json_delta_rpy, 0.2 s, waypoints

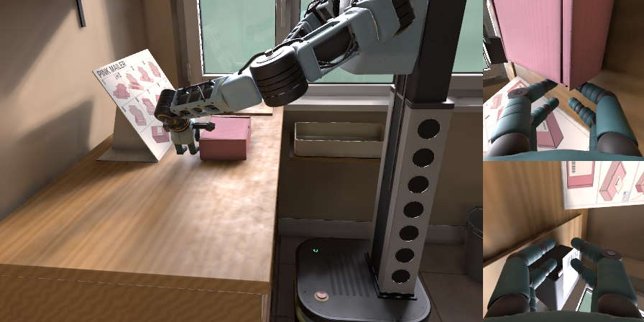R 476 -316 835, 83 -11 -55, 54 -7 84, 21, tips 19 -19 131, 19 19 131, -19 19 131, -19 -19 131. L 548 84 781, 0 -71 -70, 0 70 -71, 14, tips 19 15 131, 19 -15 131, -19 -15 131, -19 15 131. Base. Camera 284 1083 1181, 10 -90 -41, -99 -10 -3

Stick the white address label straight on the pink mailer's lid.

{"right": {"position": {"x": 18.1, "y": -6.0, "z": -2.0}, "rotation": {"roll": 0.0, "pitch": -0.1, "yaw": 0.0}, "thumb": {"thumb_x": 0.0, "thumb_y": 0.5, "thumb_z": 0.1}, "index": {"index_x": 0.0, "index_y": 0.3, "index_z": 0.1}, "middle": {"middle_x": 0.0, "middle_y": 0.1, "middle_z": 0.0}, "ring": {"ring_x": 0.0, "ring_y": -0.1, "ring_z": 0.1}}, "left": {"position": {"x": 0.4, "y": 0.5, "z": -0.7}, "rotation": {"roll": 0.2, "pitch": 0.2, "yaw": 0.3}, "grip": 0.13, "thumb": {"thumb_x": -0.2, "thumb_y": 0.3, "thumb_z": -0.2}, "index": {"index_x": 0.0, "index_y": -0.3, "index_z": 0.1}, "middle": {"middle_x": 0.0, "middle_y": -0.4, "middle_z": 0.1}, "ring": {"ring_x": 0.0, "ring_y": -0.4, "ring_z": -0.1}}, "base": {"forward": 0.2, "left": -0.3, "turn_left": 0.0}}
